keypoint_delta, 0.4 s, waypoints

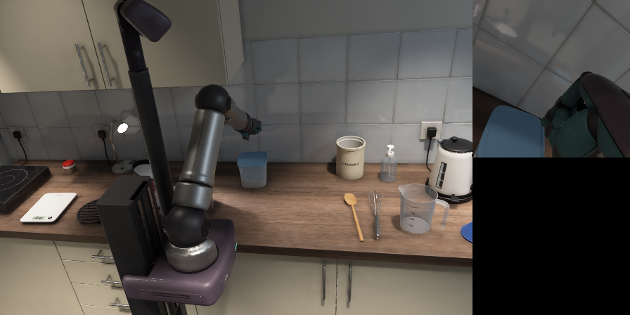R -26 743 1533, 1 94 34, 27 -33 90, 0, tips 21 44 80, 18 45 124, 6 44 75, -10 40 67, -22 39 60. Camera 989, -5 48 88, 99 10 0

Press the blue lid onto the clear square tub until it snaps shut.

R498494490500500500500500500t501500500i499503501m500500501r500500500l500500501
